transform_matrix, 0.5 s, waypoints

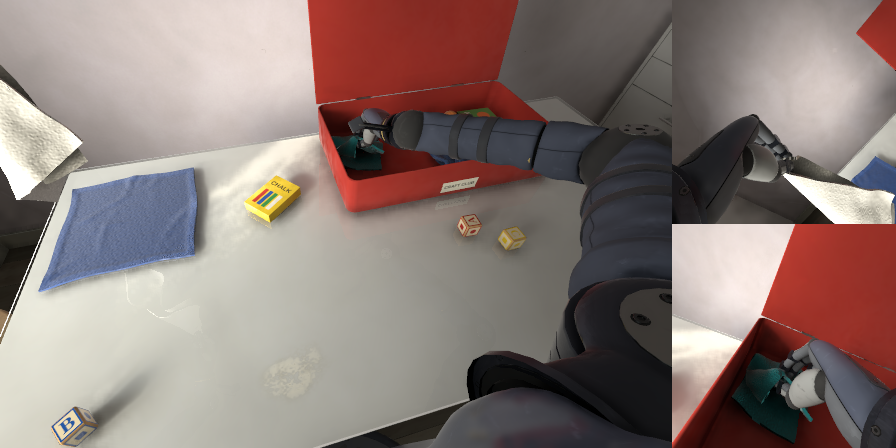R 683 -403 63, 41 13 -90, 87 -36 34, 2, tips 17 42 122, 22 60 125, 4 59 125, -13 54 122, -27 57 109. L 671 162 467, 47 -2 -88, -79 43 -43, 0, tips 13 -37 125, 17 -50 125, 4 -49 127, -13 -47 122, -28 -49 110. Base. Head -28 50. Camera 118 -36 546, 57 -30 -77, -47 -88 0
right matrix: 0.279 0.870 0.407 0.683 0.926 -0.356 0.128 -0.403 0.256 0.341 -0.905 0.063; gripper: 0.002; thumb: 0.017 0.042 0.122; index: 0.022 0.060 0.125; middle: 0.004 0.059 0.125; ring: -0.013 0.054 0.122; little: -0.027 0.057 0.109
left matrix: -0.391 -0.790 0.473 0.671 -0.901 0.433 -0.021 0.162 -0.188 -0.434 -0.881 0.467; gripper: 0.000; thumb: 0.013 -0.037 0.125; index: 0.017 -0.050 0.125; middle: 0.004 -0.049 0.127; ring: -0.013 -0.047 0.122; little: -0.028 -0.049 0.110
base: 0.000 0.000 0.000
head: -0.487 0.873

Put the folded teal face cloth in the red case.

right matrix: 0.278 0.870 0.407 0.683 0.926 -0.356 0.127 -0.403 0.256 0.341 -0.905 0.063; gripper: 0.019; thumb: 0.015 0.029 0.125; index: 0.021 0.064 0.125; middle: 0.004 0.064 0.125; ring: -0.013 0.064 0.122; little: -0.027 0.067 0.109
left matrix: -0.390 -0.790 0.473 0.671 -0.901 0.433 -0.020 0.163 -0.189 -0.434 -0.881 0.467; thumb: 0.018 -0.064 0.114; index: 0.019 -0.036 0.120; middle: 0.005 -0.040 0.122; ring: -0.013 -0.048 0.122; little: -0.028 -0.050 0.109
base: 0.000 0.000 0.001
head: -0.485 0.874
